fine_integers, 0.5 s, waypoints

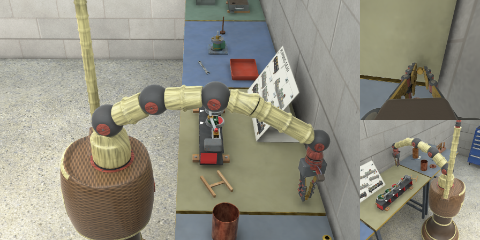R 803 -238 44, 0 0 -100, 100 1 0, 18. Base. Camera 135 -1421 1345, 11 80 -59, 99 -14 -1
80320,-23759,4362,-22067,-22282,2,1845,0,0,0

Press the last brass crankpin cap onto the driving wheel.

70502,-8732,10680,-22599,-21675,22,705,-1,-15,-1
